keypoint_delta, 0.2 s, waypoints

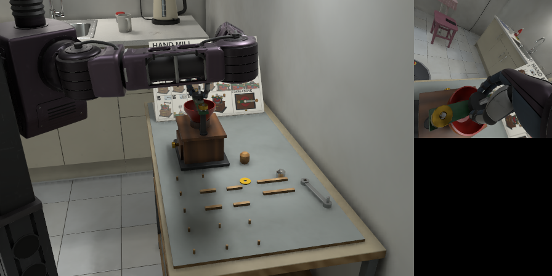R -27 437 1126, 0 100 0, -80 0 60, 35, tips 13 14 105, 20 60 106, 6 62 105, -9 36 47, -18 35 43. Base. Camera 656, 0 46 89, 100 0 0

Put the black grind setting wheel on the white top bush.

R500506500489500508511500492t501513498i499492499m500494499r500500500l501499500 B500500500
